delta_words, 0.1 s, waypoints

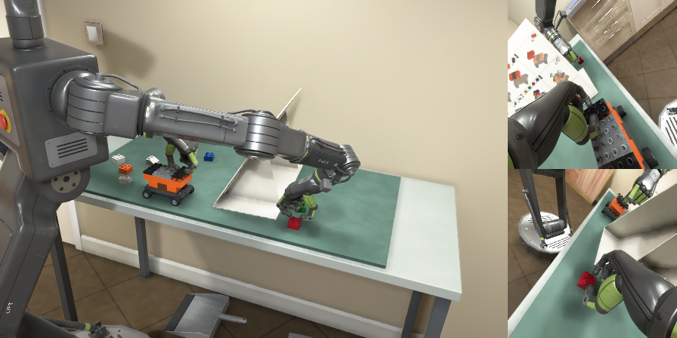R 140 660 1002, 0 100 -1, -93 0 38, 11, tips 18 28 107, 18 66 108, 7 44 74, -10 40 66, -22 39 59. L -186 592 1125, 0 100 -1, -92 0 40, 8, tips 17 -31 106, 18 -63 107, 7 -45 63, -10 -44 56, -22 -42 50. Base. Camera 693, 2 45 89, 100 -4 0

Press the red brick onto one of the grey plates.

R down 5 tipaway 0 open 1t500500500i500500499m500500500r500500499l500500500 L left 2 down 4 tipaway 0 close 8t501492497i501506497m500500501r500500500l501501501 B500500500
